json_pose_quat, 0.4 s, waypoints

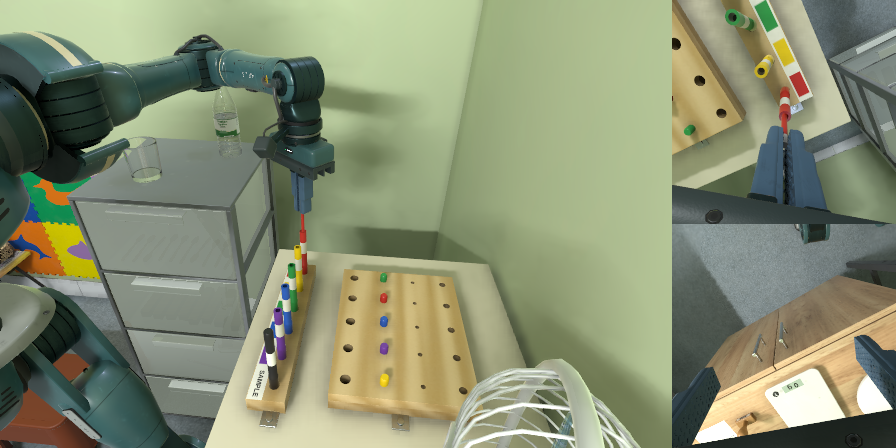R 306 -295 312, 0 0 -100, 0 100 0, 110. L 298 414 146, 0 0 -100, -92 40 0, 4. Base. Camera 568 -106 483, -31 78 -54, 93 38 2
{"right": {"position": [0.306, -0.295, 0.312], "rotation": [0.000, 0.001, 1.000, 0.000], "gripper": 0.110}, "left": {"position": [0.298, 0.414, 0.146], "rotation": [0.001, 0.549, -0.836, 0.002], "gripper": 0.004}, "base": [0.000, 0.000, 0.000]}

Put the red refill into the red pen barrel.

{"left": {"position": [0.297, 0.414, 0.105], "rotation": [0.000, 0.549, -0.836, 0.002], "gripper": 0.000}}
